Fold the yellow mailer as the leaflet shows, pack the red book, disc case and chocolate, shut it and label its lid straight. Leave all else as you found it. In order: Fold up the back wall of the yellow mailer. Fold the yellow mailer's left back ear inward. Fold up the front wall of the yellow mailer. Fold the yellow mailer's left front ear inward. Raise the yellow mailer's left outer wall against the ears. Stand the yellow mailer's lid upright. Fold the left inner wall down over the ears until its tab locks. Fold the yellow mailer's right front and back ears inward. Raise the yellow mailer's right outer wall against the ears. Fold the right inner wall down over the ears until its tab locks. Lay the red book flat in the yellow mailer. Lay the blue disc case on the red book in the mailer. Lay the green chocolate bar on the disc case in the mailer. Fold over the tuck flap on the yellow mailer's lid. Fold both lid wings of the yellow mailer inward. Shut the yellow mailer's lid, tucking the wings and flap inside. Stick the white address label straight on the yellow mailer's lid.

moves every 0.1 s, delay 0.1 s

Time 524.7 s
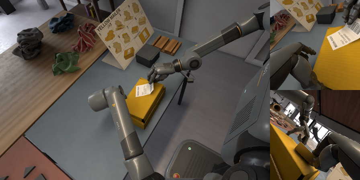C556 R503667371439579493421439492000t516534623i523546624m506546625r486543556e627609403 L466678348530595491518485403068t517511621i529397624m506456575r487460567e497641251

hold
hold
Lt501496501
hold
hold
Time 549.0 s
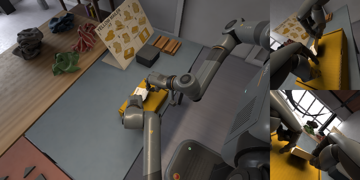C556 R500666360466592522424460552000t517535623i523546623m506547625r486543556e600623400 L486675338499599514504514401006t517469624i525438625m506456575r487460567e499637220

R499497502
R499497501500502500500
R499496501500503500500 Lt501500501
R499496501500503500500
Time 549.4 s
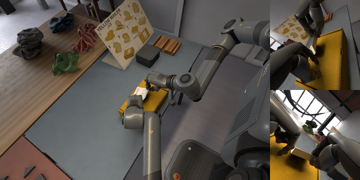C556 R500665360467591523426460553000t517535623i523546623m506547625r486543556e598623400 L486675338499599514504514401006t517470623i525438625m506456575r487460567e499637219

R499496501500503500500
R500499500501504501500
R501503500502504502500
R502505500502504502500 Lt502500501
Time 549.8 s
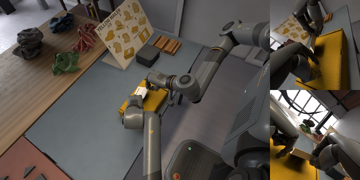C556 R500663360467591526429458557000t517535623i523546623m506547625r486543556e597625399 L486675338499599514504514401006t517469623i525438625m506456575r487460567e499637219

R502504499502504502500
R502504499502504502500
R501504500501503502500
R500503500501502501500 Lt502501500
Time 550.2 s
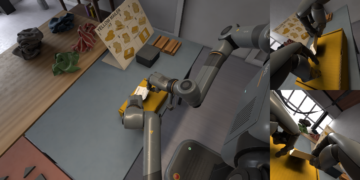C556 R501665360466589531434454559000t517535623i523546623m506547625r486543556e596628397 L486675338499599514504514401006t517469624i525438625m506456575r487460567e499637220

hold
hold
hold
R501501500
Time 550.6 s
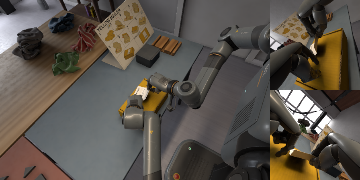C556 R501665359465588532435453560000t517535623i523546623m506547625r486543556e595629396 L486675338499599514504514401006t517470623i525438625m506456575r487460567e499637220

R502501499501500501500
R502501498501499502500
R502501498501499502500
R503501498502500502500
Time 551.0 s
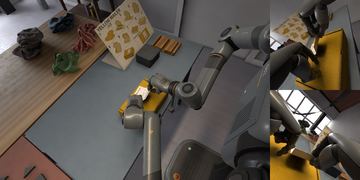C556 R502665359463587532435451559000t517535623i523546623m506547625r486543556e596629396 L486675338499599514504514401006t517470623i525438625m506456575r487460567e499637220

R503501498
R502503498501500501500
R501504499501499502500
R501504499502499502500e499498501
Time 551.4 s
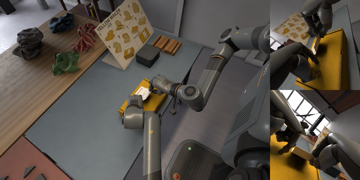C556 R503666357461585535437448557000t517535623i523546623m506547625r486543556e597630395 L486675338499599514504514401006t517470623i525438625m506456575r487460567e499637220

R502504499
R501505499501500501500
R501505499501500502500 Lt501500501
hold
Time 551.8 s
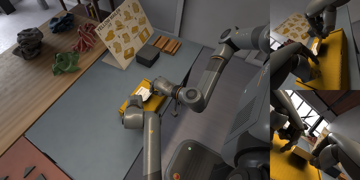C556 R504668357459584536438445556000t517535623i523546623m506547625r486543556e596630395 L486675338499599514504514401006t517470623i525438625m506456575r487460567e499637220

hold
hold
hold
R500500501500498500500
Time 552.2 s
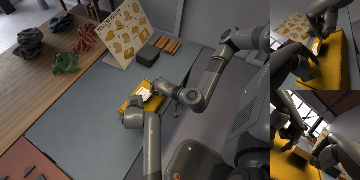C556 R504668357458583537438444556000t517535623i523546623m506547625r486543556e597630395 L486675338499599514504514401006t517469624i525438625m506456575r487460567e499637220

R501500501500497500500 Lt502501500
R501501501500497500500
R500501501500498500500
R500500500500497500500
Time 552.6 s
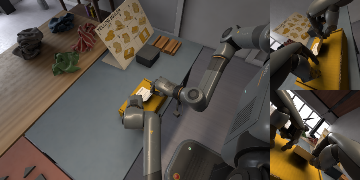C556 R505668357457583535436444553000t517535623i523546623m506547625r486543556e598629396 L486675338499599514504514401006t517470624i525438625m506456575r487460567e499637220

hold
R500502500500499500500
R501504500
R501504500
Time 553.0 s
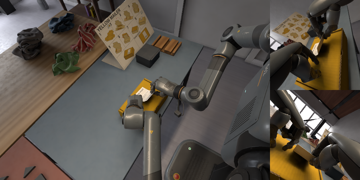C556 R505668356456583534435444551000t517535623i523546623m506547625r486543556e599628397 L486675338499599514504514401006t517470624i525438625m506456575r487460567e499637220

R500504500501500500500
R500504500
R500503501500500501500
R500502501
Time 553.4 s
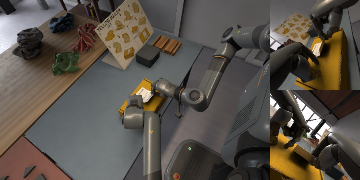C556 R505670356455582535435443551000t517535623i523546623m506547625r486543556e599629396 L486675338499599514504514401006t517470624i525438625m506456575r487460567e499637220

hold
hold
hold
R500500502500499500500
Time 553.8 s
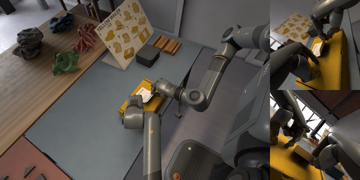C556 R505670356455582535435443551000t517535623i523546623m506547625r486543556e599629396 L486675338499599514504514401006t517470624i525438625m506456575r487460567e499637220

R500500503500497500500t503515495
R501501503500497500500
R501501503500498500500t503517494i499488494m500493496
R501501504500498500500t503520493i499487494m500492496
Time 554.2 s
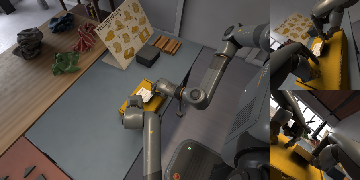C556 R505670356453582533434443549000t517535623i523546623m506547625r486543556e600628397 L486675338499599514504514401006t517469623i525438625m506456575r487460567e499637220

R501500505500497500500t503522492i499486493m500491495
R501500505
R501501504501498500500t503523491i499485492
Lt500503501
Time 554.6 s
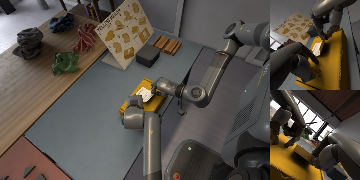C556 R506670357452582531432443546000t517535623i523546623m506546625r486543556e602626399 L486675339499599514504514401004t518467623i525438625m506456575r487460567e499637220

R500501503500499499500 Lt499504501
hold
Lt499505501
R500500503500501500500
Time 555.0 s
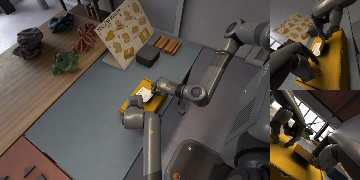C556 R506670357452582531431443545000t517535623i523546623m506546625r486543556e602625399 L487675339500599514504514401004t518467623i525438625m506456575r487460567e499637220

R500499503500502500500 Lt499506501
R499498503500503499500 Lt498506502
R498498503500503499500
R498498503499503499500e495500500 Lt498506502
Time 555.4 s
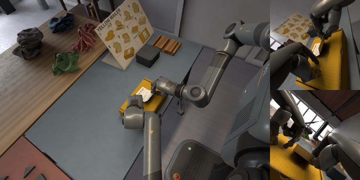C556 R505669357454583532432444547000t517535623i523546623m506546625r486543556e601626399 L487675339500599514504514401004t518468623i525438625m506456575r487460567e499637220

R498497503 Lt498507501
R498496503
R498495504
R498495504 Lt498507501
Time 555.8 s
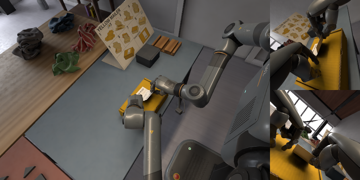C556 R505668358455583532433445549000t517535623i523546623m506546625r486543556e600626399 L487675339500599514504514401005t517468624i525438625m506456575r487460567e499637220

R498495502500499500500t503520493i499486493m500493496
R498495501t502515495i499489495m500495497 Lt499507501
R498495502500499500500
R498496502
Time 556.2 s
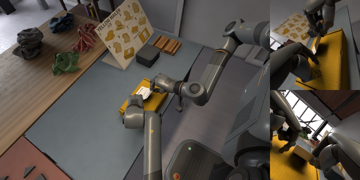C556 R504665359455583532432444549000t517535623i523546623m506547625r486543556e600624399 L487675339500599514504514401005t517469623i525438625m506456575r487460567e499637220

R498496502
R498496501
R499496501
R499497501500499500500 Lt499507501
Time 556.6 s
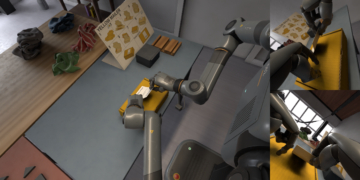C556 R504663359454583532432444548000t517535623i523546623m506547625r486543556e601623400 L487675339500599514504514401006t517469623i525438625m506456575r487460567e499637220

R499500501 Lt499508502
R500503501
R501506500
R501506499
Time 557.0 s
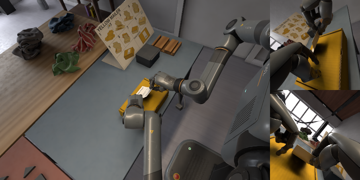C556 R504663360454583531432444548000t517535623i523546623m506547625r486543556e601623401 L487675339500599514504514401006t517469624i525438625m506456575r487460567e499637220

R500506499 Lt498508501
R500505499
R501505498
R501504499
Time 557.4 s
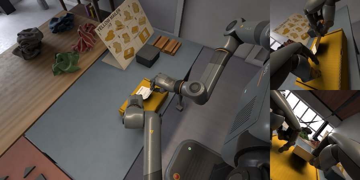C556 R505666359454583531432444548000t517535623i523546623m506547625r486543556e602624400 L487675339500599514504514401006t517469624i525438625m506456575r487460567e499637220

R500503500
hold
hold
hold
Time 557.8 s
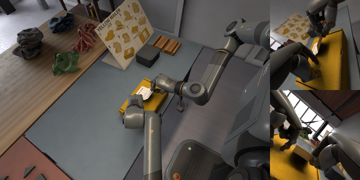C556 R505667359454583531432444548000t517535623i523546623m506547625r486543556e602624400 L487675339500599514504514401006t517469623i525438625m506456575r487460567e499637220

hold
Lt498509501
R498500500e496498501
hold
R499500500 Lt499509502
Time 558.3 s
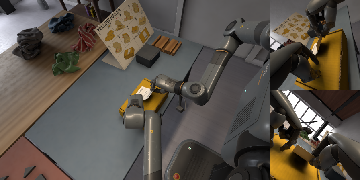C556 R505667359454583531432444548000t517535623i523546623m506547625r486543556e601624400 L487675339500599514504514401006t517469623i525438625m506456575r487460567e499637220

hold
hold
hold
R500500501500499500500
R500500501500498500500
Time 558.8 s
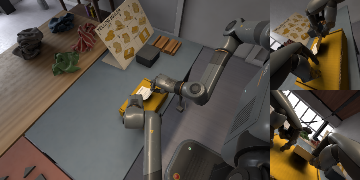C556 R505667359454583531432444548000t517535623i523546623m506547625r486543556e601624400 L487675339500599514504514401006t517470624i525438625m506456575r487460567e499637220

R499500501500498500500
R499500501500498500500
R499500501
R499500501500499499500
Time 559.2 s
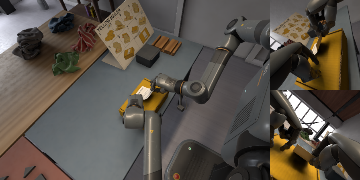C556 R505666359453583530431444546000t517535623i523546623m506547625r486543556e602622401 L487675339500599514504514401006t517470624i525438625m506456575r487460567e499637220

hold
R500500500500500500500
hold
R499501500
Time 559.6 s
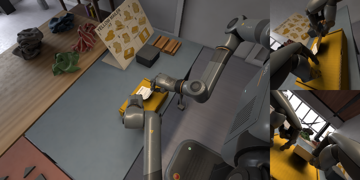C556 R505666359453583530430444545000t517535623i523546623m506547625r486543556e603622401 L487675339500599514504514401006t517470624i525438625m506456575r487460567e499637220

hold
R499500500 Lt498508501
R498496501
R497493502
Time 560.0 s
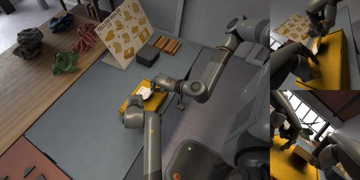C556 R505666359453583530430444545000t517535623i523546623m506547625r486543556e603622401 L487675339500599514504514401006t517470624i525438625m506456575r487460567e499637220

R496492502
R496492502
R496492502
R496493501 Lt498509502
